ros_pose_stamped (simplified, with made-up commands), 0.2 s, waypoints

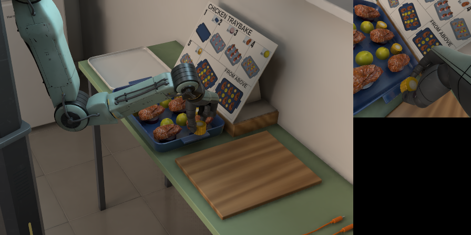R 448 -278 948, 0 -1 -100, 99 12 0, 21, tips 19 28 149, 20 84 149, 8 54 76, -13 52 67. Base. Camera -662 -1079 1900, 64 52 -56, 64 -77 2
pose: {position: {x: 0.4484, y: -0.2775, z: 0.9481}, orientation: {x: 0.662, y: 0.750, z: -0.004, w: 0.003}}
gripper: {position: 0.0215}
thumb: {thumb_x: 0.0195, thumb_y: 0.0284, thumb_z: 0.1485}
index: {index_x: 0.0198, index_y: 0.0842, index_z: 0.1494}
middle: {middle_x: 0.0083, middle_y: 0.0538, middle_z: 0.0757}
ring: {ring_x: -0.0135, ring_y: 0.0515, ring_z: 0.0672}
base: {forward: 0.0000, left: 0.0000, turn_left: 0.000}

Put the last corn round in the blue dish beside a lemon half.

pose: {position: {x: 0.4383, y: -0.2255, z: 0.9480}, orientation: {x: 0.615, y: 0.789, z: -0.001, w: 0.001}}
gripper: {position: 0.0064}
thumb: {thumb_x: 0.0197, thumb_y: 0.0370, thumb_z: 0.1466}
index: {index_x: 0.0209, index_y: 0.0755, index_z: 0.1479}
middle: {middle_x: 0.0083, middle_y: 0.0529, middle_z: 0.0764}
ring: {ring_x: -0.0135, ring_y: 0.0511, ring_z: 0.0672}
base: {forward: 0.0000, left: 0.0000, turn_left: -0.001}
